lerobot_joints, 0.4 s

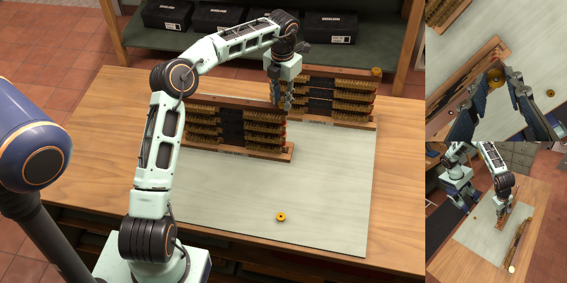R joints -6 52 -49 64 37 79 -11, 617 -192 1084, 0 0 -100, -45 -89 0, 28. Torso joints 429. Base. Camera -403 -382 2131, 60 26 -76, 27 -96 -11
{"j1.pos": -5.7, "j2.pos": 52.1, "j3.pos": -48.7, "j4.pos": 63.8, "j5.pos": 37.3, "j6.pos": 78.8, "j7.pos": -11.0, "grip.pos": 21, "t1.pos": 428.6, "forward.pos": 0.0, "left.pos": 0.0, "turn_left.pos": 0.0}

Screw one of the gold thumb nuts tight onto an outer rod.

{"j1.pos": -8.7, "j2.pos": 54.9, "j3.pos": -56.5, "j4.pos": 64.0, "j5.pos": 43.7, "j6.pos": 81.1, "j7.pos": 29.3, "grip.pos": 13, "t1.pos": 429.2, "forward.pos": -0.1, "left.pos": 0.1, "turn_left.pos": 0.0}
